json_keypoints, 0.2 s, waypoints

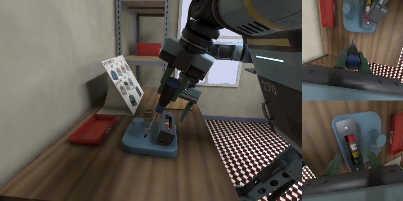R 464 30 114, 33 1 -94, 94 -1 33, 66. L 483 199 241, 38 -18 -91, -89 20 -41, 29. Base. Camera 487 644 364, 8 -95 -31, -100 -9 2
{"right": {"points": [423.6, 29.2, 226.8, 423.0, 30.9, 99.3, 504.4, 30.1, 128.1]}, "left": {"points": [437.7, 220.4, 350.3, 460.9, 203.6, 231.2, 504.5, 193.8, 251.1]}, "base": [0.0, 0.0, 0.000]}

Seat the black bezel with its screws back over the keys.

{"right": {"points": [423.9, 29.2, 226.9, 423.7, 30.7, 99.4, 504.9, 29.8, 128.5]}, "left": {"points": [438.8, 220.4, 351.2, 474.0, 200.6, 237.8, 491.9, 196.6, 245.8]}, "base": [-0.3, -0.2, 0.000]}
